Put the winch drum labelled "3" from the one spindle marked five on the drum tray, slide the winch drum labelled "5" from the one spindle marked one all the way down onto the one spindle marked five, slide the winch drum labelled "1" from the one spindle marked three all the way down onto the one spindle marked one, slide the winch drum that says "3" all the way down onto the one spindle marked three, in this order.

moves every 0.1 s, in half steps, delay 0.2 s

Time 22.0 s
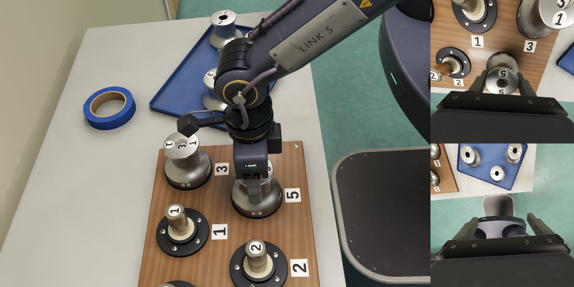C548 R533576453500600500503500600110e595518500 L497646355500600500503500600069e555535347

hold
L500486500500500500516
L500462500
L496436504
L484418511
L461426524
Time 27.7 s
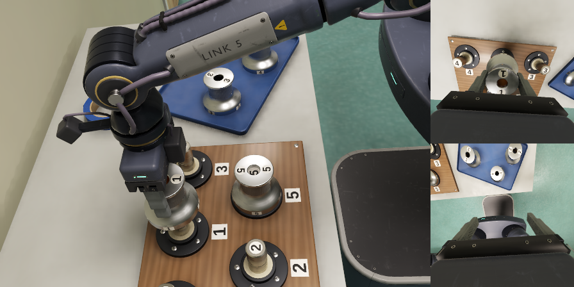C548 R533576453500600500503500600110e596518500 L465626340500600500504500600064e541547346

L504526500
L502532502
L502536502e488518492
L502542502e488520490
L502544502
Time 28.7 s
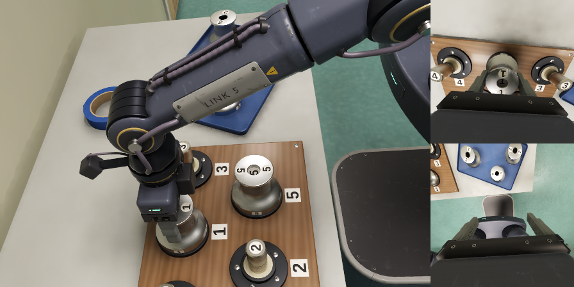C548 R533576453500600500503500600110e595518500 L465646340500600500504500600064e537554344

L502502500500500500512
hold
hold
hold
hold
hold
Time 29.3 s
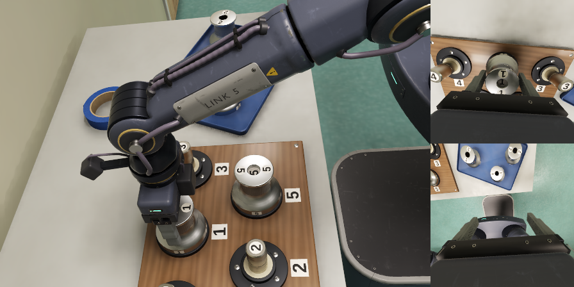C548 R533576453500600500503500600110e595518500 L465646340500600500504500600076e536554344

L502492502500500500516
L502472502
L502446504
L505422516
L511414536
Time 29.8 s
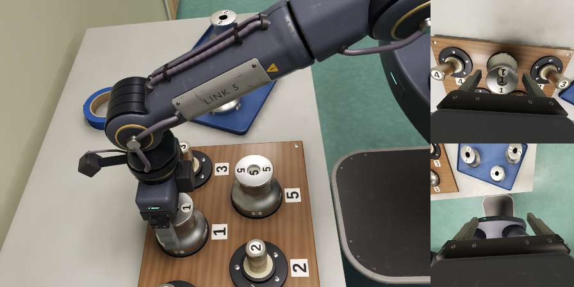C548 R533576453500600500503500600110e595518500 L465642340500600500504500600092e537553344

L517438569
L522470595
L524490605
L526496609
L528500611
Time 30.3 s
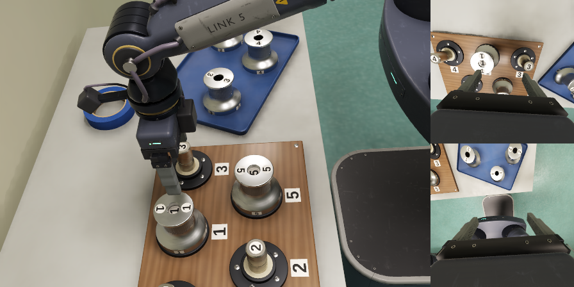C548 R533576453500600500503500600110e595518500 L468628356500600500504500600092e542544350

L526498611
L526498611
L526498607
L526498607
L526500611
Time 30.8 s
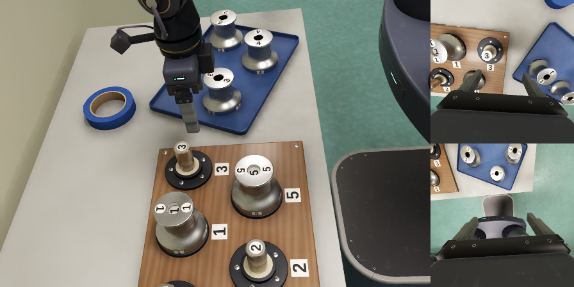C548 R533576453500600500503500600110e595518500 L475628386500600500503500600092e543538361

L524504607e486506543
L524510603
L521530581
L516546559
L507542528
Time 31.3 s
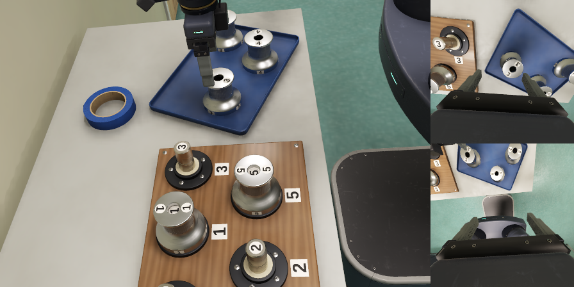C548 R533576453500600500503500600110e595518500 L481630414500600500504500600092e540538373

L504528508
L502512500
hold
hold
hold
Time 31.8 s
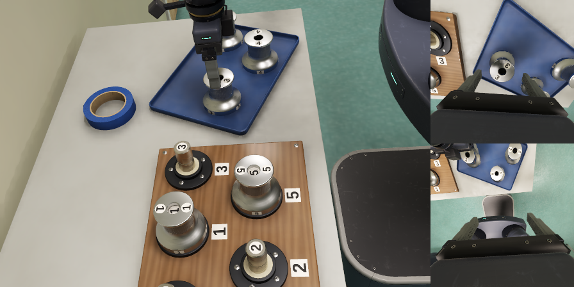C548 R533576453500600500503500600110e595518500 L482638420500600500504500600092e537542378

hold
L502498498
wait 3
L502518498
L502536498
L502546498
L502548500500500500482
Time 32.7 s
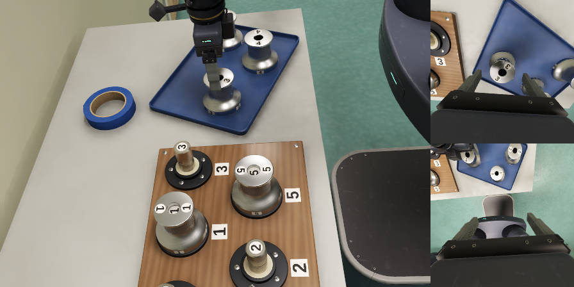C548 R533576453500600500503500600110e595518500 L482641420500600500504500600092e536542378

L502540500
L502528500
L502512500
hold
hold
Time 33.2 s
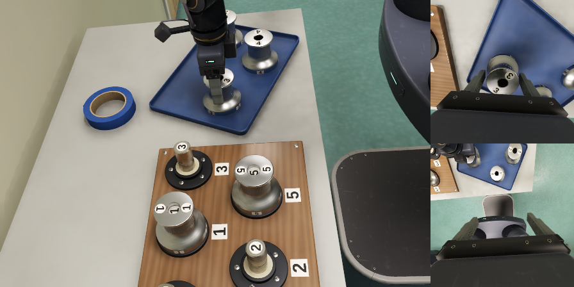C548 R533576453500600500503500600110e595518500 L482651420501600500504500600074e532547380

L502498500500500502460
L502498500500500502460
L502498498500500500460
L502498498500500500490
L502498498500500500490
L502498500500500500490
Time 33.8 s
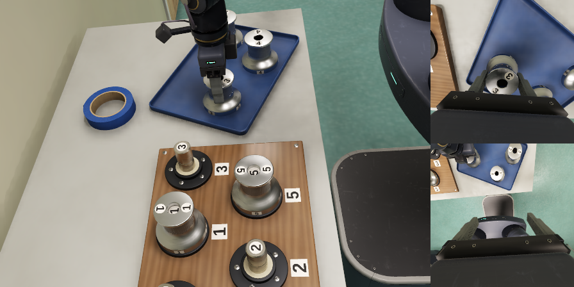C548 R533576453500600500503500600110e595518500 L482651420500600500503500600064e532547380

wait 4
L502472500
L502442500
L500410500
L500390496
L497388482
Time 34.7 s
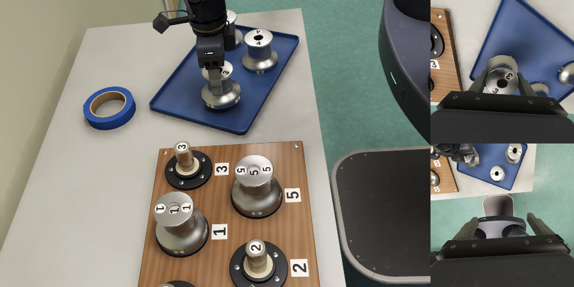C548 R533576453500600500503500600110e595518500 L482643420500600500504500600064e534544379

L489400464
L477434431
L468468407
L464488393
L464494391e494514452
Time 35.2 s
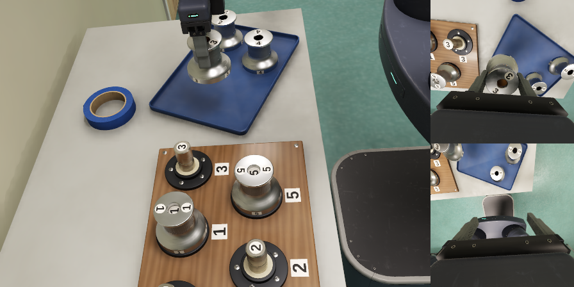C548 R533576453500600500503500600110e595518500 L478620409500600500504500600064e543536373

L466496393
L466500395
L470512409
L477526425
L488526457
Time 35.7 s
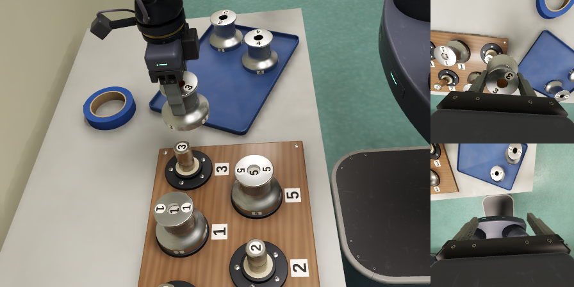C548 R533576453500600500503500600110e596518500 L469620380500600500504500600064e542539361

L497518486
L500508500
hold
hold
hold
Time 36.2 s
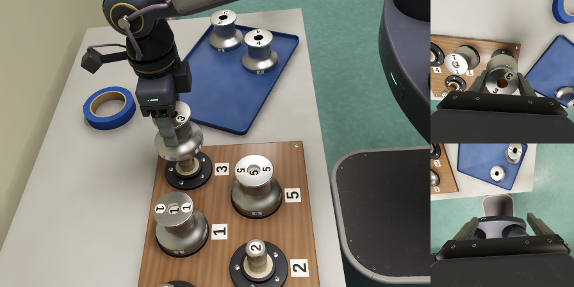C548 R533576453500600500503500600110e596518500 L466626372500600500503500600064e539543358

hold
hold
L504494502
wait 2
L502496502
hold
L502498502
L502508500
L502520500
L502526500
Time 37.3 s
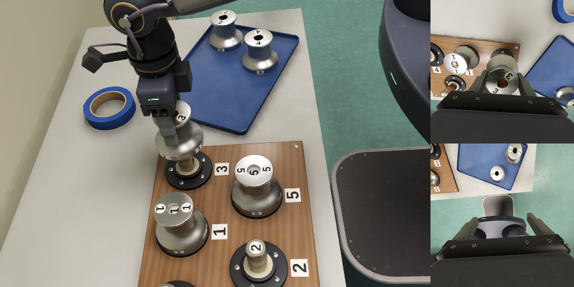C548 R533576453500600500503500600110e595518500 L466627373500600500503500600064e539543358

L502528502
L502530500
L504536500
L502542502
L502544502
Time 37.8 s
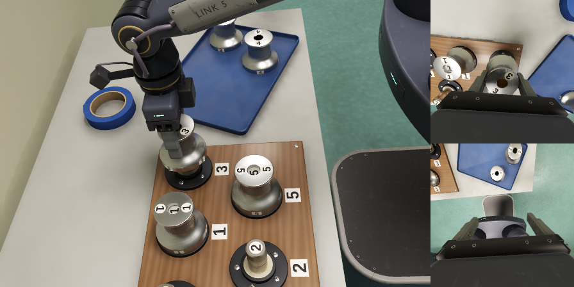C548 R533576453500600500503500600110e595518500 L466636372500600500503500600064e537546357

L502538502
L502524502
L502510502
hold
hold
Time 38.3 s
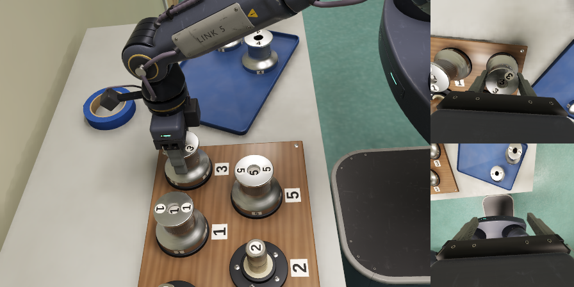C548 R533576453500600500503500600110e596518500 L466645372500600500503500600064e534550358

hold
L502502502500500500512
hold
hold
hold
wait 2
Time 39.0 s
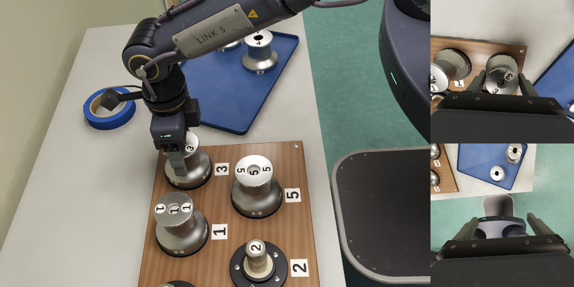C548 R533576453500600500503500600110e595518500 L466646373500600500504500600076e534550357

L502486498500500500516
L502466500
L502440500
L506418500
L514406501
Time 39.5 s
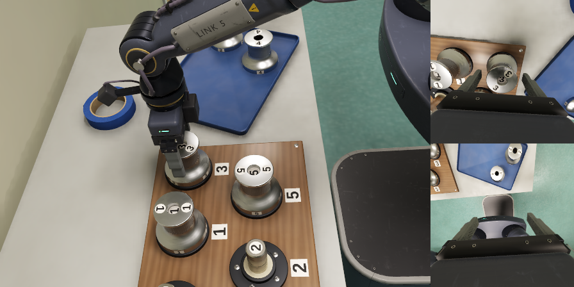C548 R533576453500600500503500600110e595518500 L466641373500600500504500600092e534549358

L528406499
L538416498
L540436500
L534456499
L522474499
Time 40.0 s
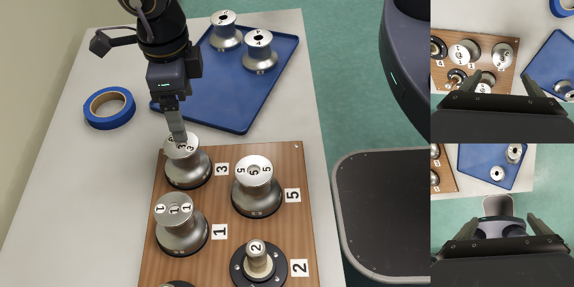C548 R533576453500600500503500600110e595518500 L472618372500600500504500600092e545538357

L512486500
L506492500
hold
hold
L502500500
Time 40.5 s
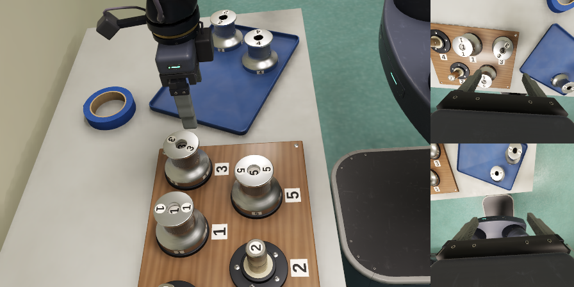C548 R533576453500600500503500600110e595518500 L476613372500600500504500600092e550534356

hold
hold
L502500500
hold
hold
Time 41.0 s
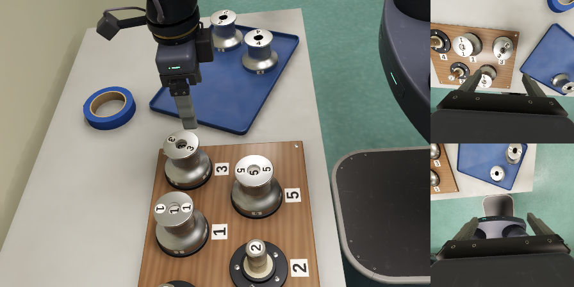C548 R533576453500600500503500600110e595518500 L476613372500600500504500600092e550534356

hold
hold
hold
hold
hold
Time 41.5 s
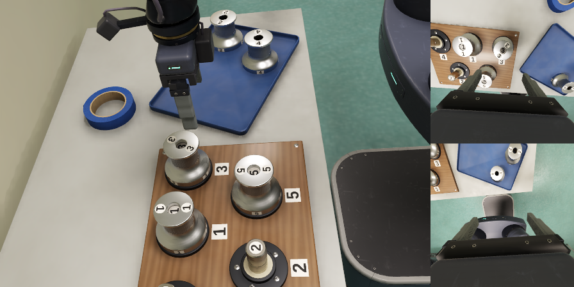C548 R533576453500600500503500600110e595518500 L476614372500600500504500600092e550534356

done
